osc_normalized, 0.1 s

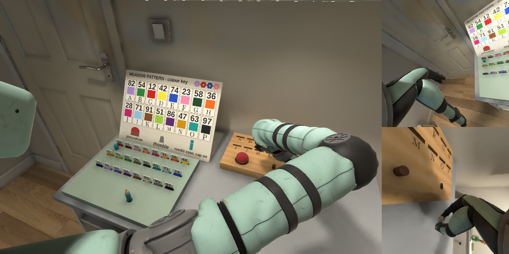R 326 -617 55, -55 9 -83, -5 -100 -8, 6, tips 13 25 104, 14 51 105, 5 37 56. L 446 123 344, 0 1 -100, -98 -19 0, 81, tips 13 10 103, 18 -89 104, 3 -90 105. Base. Camera -72 -242 639, 80 -12 -59, -18 -98 -5

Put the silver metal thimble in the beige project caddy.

[0.002, 0.001, 0.028, 0.045, -0.061, 0.004, 1.00, 0.000, 0.000, 0.000, 0.000, 0.000, 0.000, 0.000, 0.000, 0.000, 0.000, 0.000, 0.000, 0.000, 0.000, 0.000, -1.00, 0.000, 0.000, 0.000, 0.000, 0.000, 0.000, 0.000, 0.000, 0.000, 0.000, 0.000, 0.000]
